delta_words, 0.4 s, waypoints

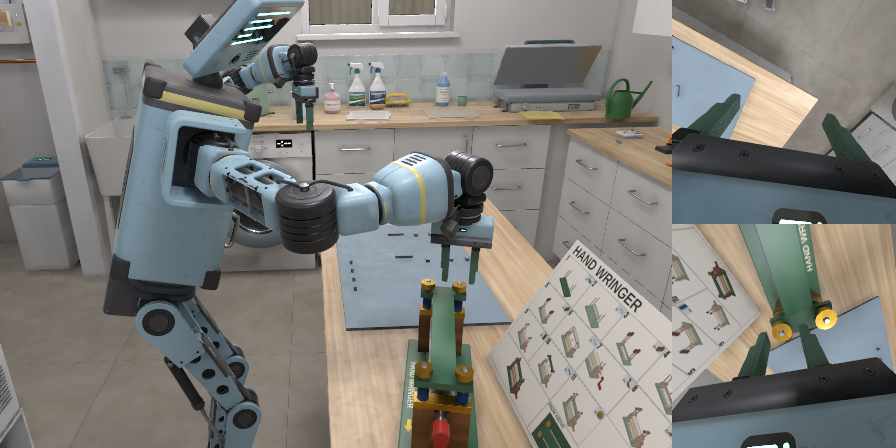R 232 494 924, 0 100 0, -96 0 27, 40. L -105 354 1698, 0 100 0, -32 -1 95, 110. Base. Camera 689, -1 38 92, 100 1 0

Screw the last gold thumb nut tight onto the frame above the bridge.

R left 59 up 47 away 16 tipaway 0 L right 0 tipaway 0 B500500500
